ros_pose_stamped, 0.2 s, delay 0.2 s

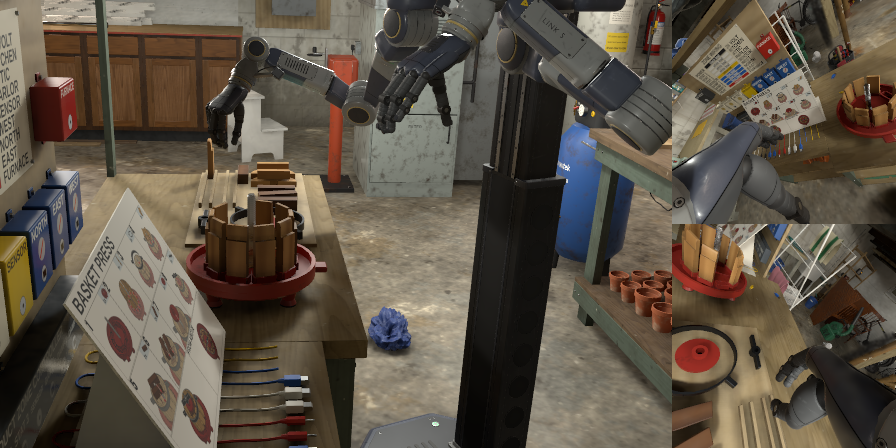R 439 -450 184, 1 1 -100, 88 47 1, 24, tips 15 27 124, 24 66 126, 6 66 125, -10 40 66, -21 39 60. L 371 299 384, 0 0 -100, -100 0 0, 96, tips 15 12 123, 21 -106 124, 4 -106 125, -13 -107 122, -28 -104 102. Base. Camera 991 1280 621, -42 -84 -34, -90 43 4
right_pose: {position: {x: 0.4386, y: -0.4498, z: 0.1835}, orientation: {x: 0.516, y: 0.856, z: 0.007, w: 0.001}}
right_gripper: {position: 0.0244}
right_thumb: {thumb_x: 0.0151, thumb_y: 0.0269, thumb_z: 0.1239}
right_index: {index_x: 0.0240, index_y: 0.0663, index_z: 0.1256}
right_middle: {middle_x: 0.0063, middle_y: 0.0664, middle_z: 0.1253}
right_ring: {ring_x: -0.0096, ring_y: 0.0404, ring_z: 0.0662}
right_little: {little_x: -0.0210, little_y: 0.0389, little_z: 0.0597}
left_pose: {position: {x: 0.3707, y: 0.2989, z: 0.3840}, orientation: {x: 0.706, y: -0.709, z: 0.002, w: 0.000}}
left_gripper: {position: 0.0960}
left_thumb: {thumb_x: 0.0151, thumb_y: 0.0120, thumb_z: 0.1231}
left_index: {index_x: 0.0211, index_y: -0.1057, index_z: 0.1242}
left_middle: {middle_x: 0.0040, middle_y: -0.1062, middle_z: 0.1253}
left_ring: {ring_x: -0.0125, ring_y: -0.1069, ring_z: 0.1215}
left_little: {little_x: -0.0281, little_y: -0.1044, little_z: 0.1022}
base: {forward: 0.0000, left: 0.0000, turn_left: 0.000}

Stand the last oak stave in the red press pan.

right_pose: {position: {x: 0.4266, y: -0.5503, z: 0.1774}, orientation: {x: 0.641, y: 0.768, z: 0.005, w: 0.002}}
right_thumb: {thumb_x: 0.0152, thumb_y: 0.0270, thumb_z: 0.1239}
right_index: {index_x: 0.0239, index_y: 0.0668, index_z: 0.1256}
right_middle: {middle_x: 0.0062, middle_y: 0.0665, middle_z: 0.1252}
right_ring: {ring_x: -0.0096, ring_y: 0.0405, ring_z: 0.0662}
right_little: {little_x: -0.0207, little_y: 0.0388, little_z: 0.0598}
left_pose: {position: {x: 0.3708, y: 0.2988, z: 0.3841}, orientation: {x: 0.706, y: -0.709, z: 0.002, w: 0.000}}
base: {forward: -0.0001, left: -0.0001, turn_left: 0.000}
